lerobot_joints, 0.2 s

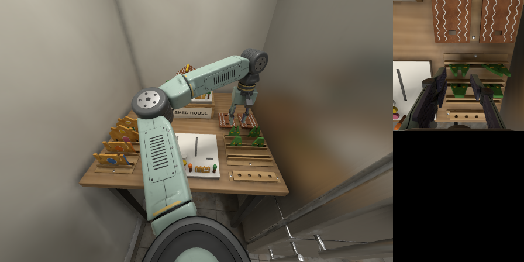R joints -26 106 78 89 73 101 116, 720 -190 129, 0 0 -100, -4 -100 0, 44. Torso joints 618. Base. Head 0 43. Camera 239 0 503, 73 0 -68, 0 -100 0
{"j1.pos": -25.9, "j2.pos": 106.3, "j3.pos": 78.5, "j4.pos": 89.2, "j5.pos": 73.4, "j6.pos": 101.4, "j7.pos": 115.9, "grip.pos": 37, "t1.pos": 618.4, "forward.pos": 0.0, "left.pos": 0.0, "turn_left.pos": 0.0, "pan.pos": 0.0, "tilt.pos": 43.0}

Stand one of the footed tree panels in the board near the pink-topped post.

{"j1.pos": -25.5, "j2.pos": 105.9, "j3.pos": 79.0, "j4.pos": 89.0, "j5.pos": 74.1, "j6.pos": 100.8, "j7.pos": 116.1, "grip.pos": 37, "t1.pos": 618.4, "forward.pos": 0.1, "left.pos": 0.0, "turn_left.pos": 0.0, "pan.pos": -0.1, "tilt.pos": 43.0}
